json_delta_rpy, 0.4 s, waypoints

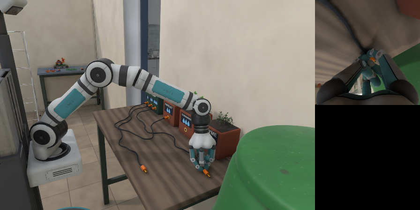R 599 -382 816, -4 -27 -96, -13 -95 28, 23, tips 0 32 90, 9 -1 146, -8 -14 107, 3 -10 124, -10 -2 146. Base. Camera 95 -908 1338, 45 83 -34, 88 -47 2

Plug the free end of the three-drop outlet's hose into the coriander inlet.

{"arm": {"position": {"x": 0.7, "y": 16.4, "z": 31.8}, "rotation": {"roll": -0.1, "pitch": -0.1, "yaw": 0.0}, "grip": 0.20, "thumb": {"thumb_x": 0.0, "thumb_y": -3.7, "thumb_z": 10.3}, "index": {"index_x": -15.4, "index_y": 2.1, "index_z": -9.4}, "middle": {"middle_x": -4.7, "middle_y": -2.5, "middle_z": -13.7}, "ring": {"ring_x": 9.5, "ring_y": -7.0, "ring_z": -17.7}, "little": {"little_x": 11.7, "little_y": 1.0, "little_z": -6.1}}, "base": {"forward": -0.1, "left": -0.1, "turn_left": 0.0}}
